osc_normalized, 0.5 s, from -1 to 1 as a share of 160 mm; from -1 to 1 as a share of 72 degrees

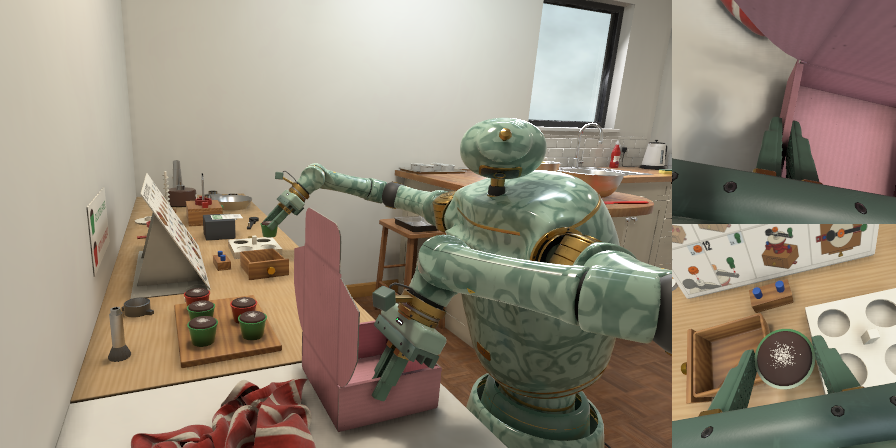R 644 -513 123, 70 11 -71, 16 -99 1, 57. L 538 304 58, 46 7 -89, 15 -99 0, 6. Base. Camera 736 854 448, -22 -95 -23, -98 21 3

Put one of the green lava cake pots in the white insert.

[-0.151, -0.505, -0.003, -0.002, 0.005, 0.002, 0.00, 0.000, 0.000, 0.000, 0.000, 0.000, 0.000, 0.88, 0.000, 0.000, 0.000]
